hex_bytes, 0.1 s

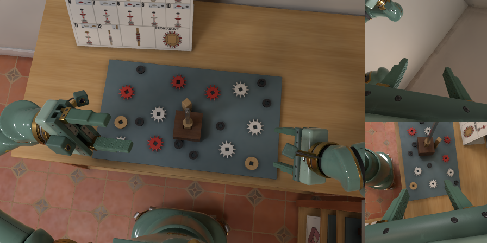R 212 768 108, -38 88 29, 2 -30 95, 70. L -123 532 99, 90 -39 -17, -30 -87 39, 70. Base. Camera 1125, -2 98 22, 100 2 0

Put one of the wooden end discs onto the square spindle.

80D81F8167F08248C15D17ED6D97D79637B1A355D1800800800
